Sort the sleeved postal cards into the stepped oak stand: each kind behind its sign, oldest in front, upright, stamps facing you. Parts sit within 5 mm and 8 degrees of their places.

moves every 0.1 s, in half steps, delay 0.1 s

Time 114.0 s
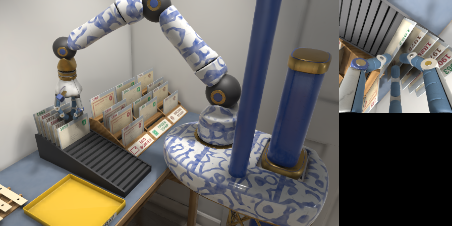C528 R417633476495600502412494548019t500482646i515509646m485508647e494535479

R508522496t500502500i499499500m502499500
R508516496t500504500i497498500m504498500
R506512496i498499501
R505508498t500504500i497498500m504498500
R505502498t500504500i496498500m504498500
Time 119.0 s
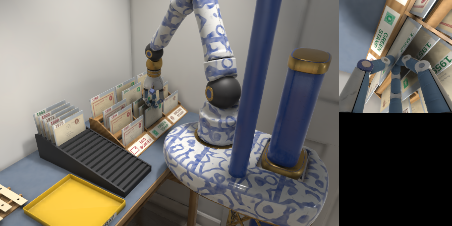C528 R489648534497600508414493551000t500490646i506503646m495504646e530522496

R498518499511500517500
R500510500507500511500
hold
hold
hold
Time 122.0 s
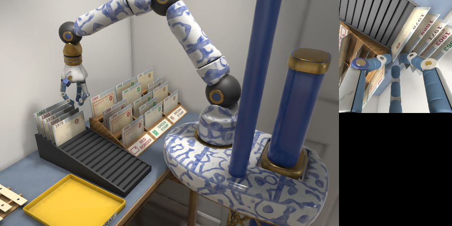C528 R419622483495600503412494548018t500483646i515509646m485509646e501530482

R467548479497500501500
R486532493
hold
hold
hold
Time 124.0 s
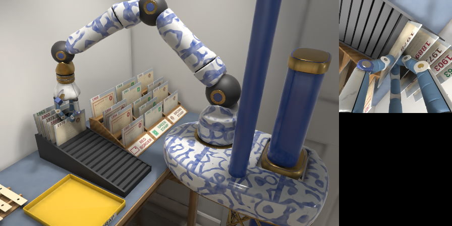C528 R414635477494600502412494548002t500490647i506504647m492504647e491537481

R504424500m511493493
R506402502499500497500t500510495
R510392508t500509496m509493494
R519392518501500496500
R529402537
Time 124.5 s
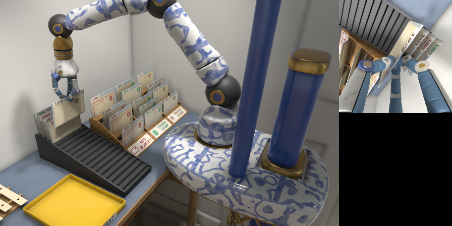C528 R416612479495600502412495548000t500491647i506504646m494504646e498531480

R540412553i490493493m510493493
R550432572499500497500
R556452583
R557468592501500496500
R559478595501500496500
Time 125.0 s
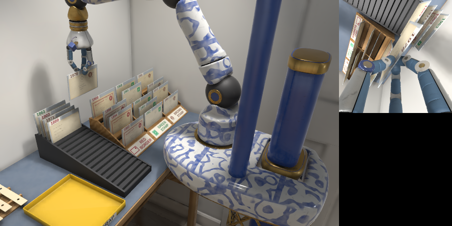C528 R428594496496600502412496548000t500491647i506504646m494504646e509524481

R560486595
R562490596e535494526
R562494598501502496500e532498529
R562498598
R559500595
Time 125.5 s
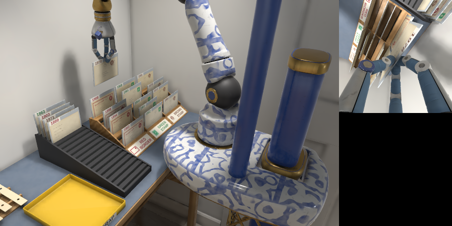C528 R444591521498600503412497548000t500491647i506504646m494504646e519521487

R560502595501500498500
R562504598
R560508597501500496500
R560510595
R559510595
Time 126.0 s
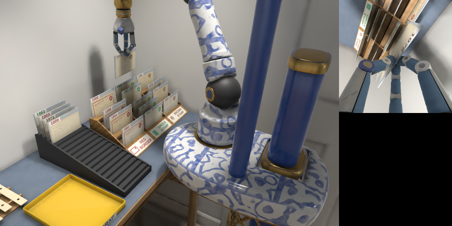C528 R459592546500600503412499548000t500491647i506504646m494504646e524523495

R560514595501500498500
R560518595
R559524593501500498500
R559532588
R552550577503500497500e515534546
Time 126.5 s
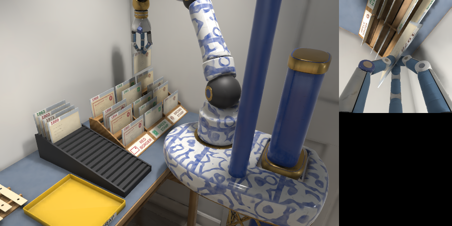C528 R475597571501600502412500548000t500491647i506504646m494504646e527529506

R543570561
R525586535
R512594513501500498500
R504580501
R501556498
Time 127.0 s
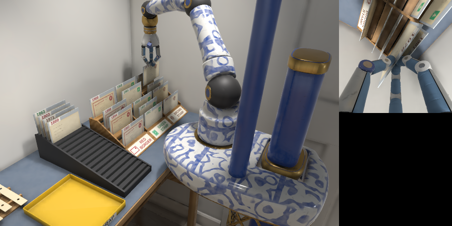C528 R483617582503600503412501548000t500491647i506504646m494504646e529537516

R501528498
R500508500i490494494
hold
hold
R500502500498500499500
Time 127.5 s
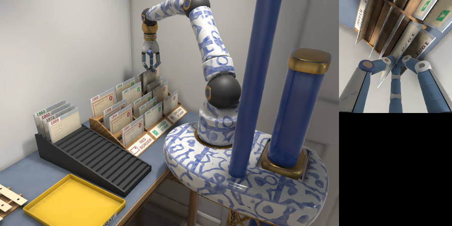C528 R483623582503600503412501548000t500491647i506504646m494504646e529539517

R500506500
R500514500499500497500
R499518497
R497516497
R497510497
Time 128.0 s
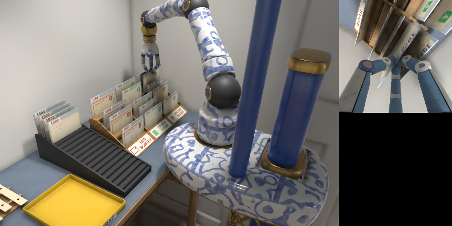C528 R483626582504600503412503548000t500491647i506504646m494504646e528540518

R498510499497500501500
R499512504497500503500
R498512510498500510500
R500514511500500517500
R502518507505500521500
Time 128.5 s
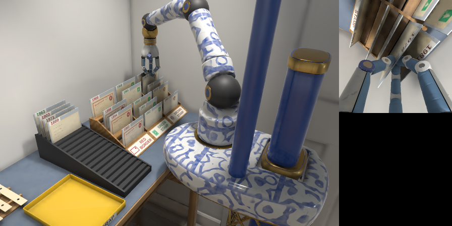C528 R482629583500600501412499548000t500491647i506504646m494504646e528542520

R500522504509500521500
R500520500510500519500
R498518499509500516500
R500512500507500511500
hold
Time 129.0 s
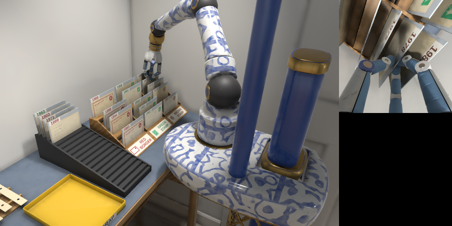C528 R482634584484598508414482547000t500491647i506505646m494505646e536539519

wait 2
R497502501i491493494m510493494
R497500503t500505497i495496496m505496496
Rt500498499i503500499m497500499
R495496502t500493500i508503501m492503501
R496482500t500492500i508504501m492504501
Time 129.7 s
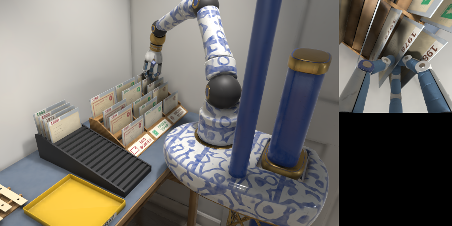C528 R482634584483598509414481547002t500490646i507505646m493505646e537538519

R499464497500498500500t500493500i507504501m493503501
R500446483498496499500t500497500i503502500m497502500
R498434465499490497500t500500501
R488432440500476496500t500501500
R474438422498460495500
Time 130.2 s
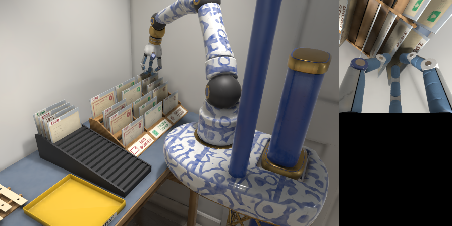C528 R481624581483598508412481544019t500482647i515509646m485508646e537533514

R458452412498440495500
R448464410498426495500e501486481
R442474410498418495500
R439480413500414496500
R434486413500412496500
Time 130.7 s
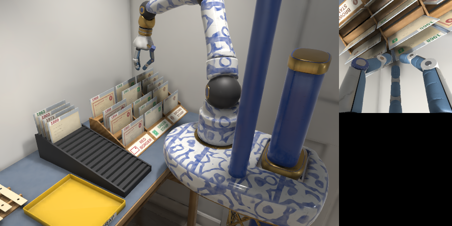C528 R471612558486599499401486492018t500483646i515509646m485509646e538527506

R434490415502412494500
R434494415501414496500
R432498415501414496500
R432500415503414497500
R429500416505412498500
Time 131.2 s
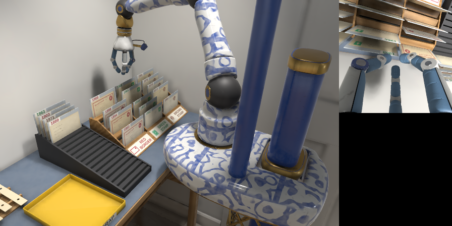C528 R454609535494599492436490424018t500483646i515509646m485509646e529529506

R431502416504414500500
R429504416504414500500e445528505
R429508416504414500500
R431510416504414501500
R431514416503414503500
